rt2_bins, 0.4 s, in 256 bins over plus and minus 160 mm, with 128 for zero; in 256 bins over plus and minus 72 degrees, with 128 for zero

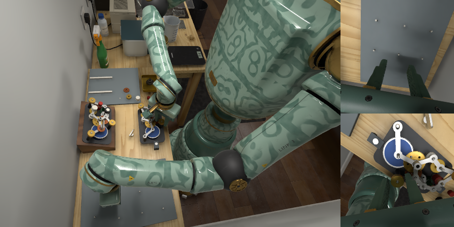R 318 29 75, 1 1 -100, 72 -70 0, 31. L 516 260 99, 0 0 -100, 8 100 0, 40. Base. Camera 449 394 731, -22 -50 -84, -97 23 12

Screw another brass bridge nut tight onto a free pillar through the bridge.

0 128 128 128 127 128 185 184 128 128 128 128 128 128 162 128 128 128
